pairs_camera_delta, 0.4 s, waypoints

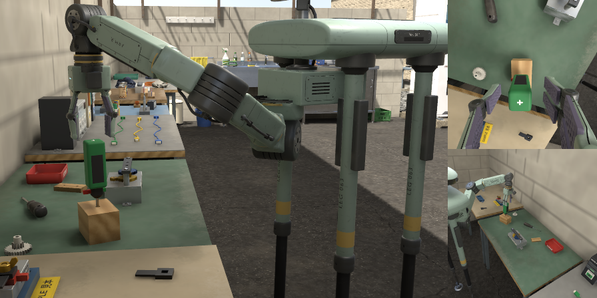R -302 -42 1168, 0 98 21, 88 -9 46, 69. Base. Camera 444, 0 -98 -21

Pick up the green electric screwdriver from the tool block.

position x=+9 y=+80 z=-6 rotation rx=+0.0 ry=+0.1 rz=+0.0 grip=-13 | base forward=+0 left=+0 turn_left=+0.0
